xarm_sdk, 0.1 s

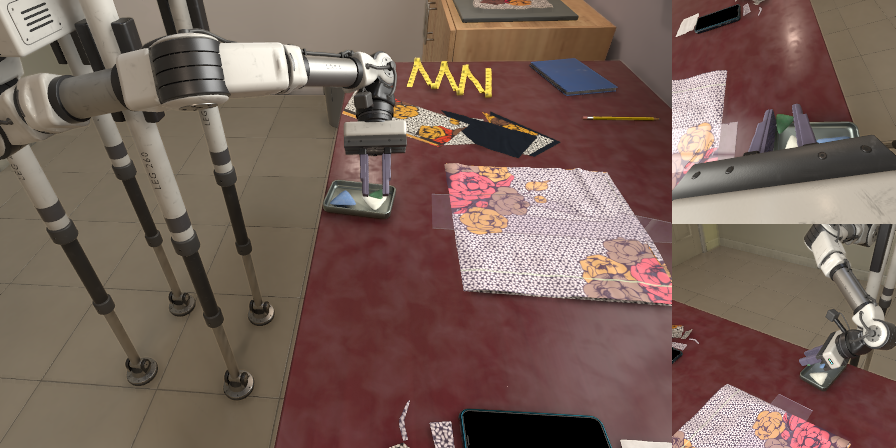R 143 594 66, 76 10 -64, 11 -99 -2, 25. Camera 779 652 531, -74 -16 -65, -17 98 -5
arm.set_servo_cartesian([143.3, 593.8, 65.5, -178.0, -50.3, 4.6])
arm.set_gripper_position(191)

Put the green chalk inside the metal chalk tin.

arm.set_servo_cartesian([129.2, 569.2, 58.6, -178.4, -49.9, -3.0])
arm.set_gripper_position(172)
